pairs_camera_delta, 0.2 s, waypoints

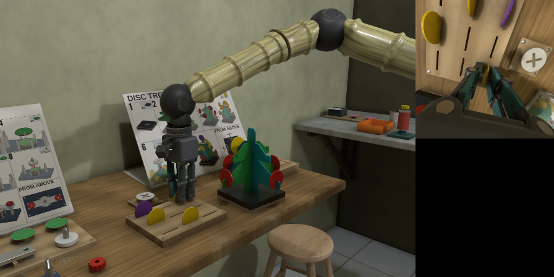R -67 135 927, 2 97 25, -67 -17 72, 22. Camera 411, -2 -97 -25

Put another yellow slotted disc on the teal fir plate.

position x=+0 y=+0 z=+0 rotation rx=+0.0 ry=+0.1 rz=+0.0 grip=-22
